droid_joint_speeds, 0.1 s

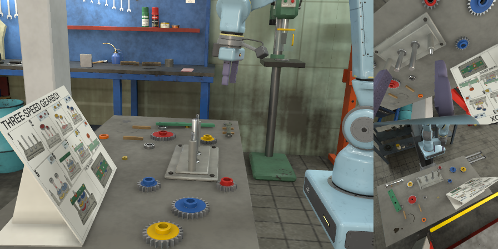R joints 33 4 31 113 -20 70 -1, 442 -16 306, 8 2 -100, 34 94 5, 61. Torso joints 511. Base. Camera 486 965 448, 6 -96 -26, -100 -7 2

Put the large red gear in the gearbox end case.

[0.18, 0.30, -0.30, -0.06, 0.29, -0.53, 0.73, 0.19, 0.000, 0.000, 0.000, 0.00]
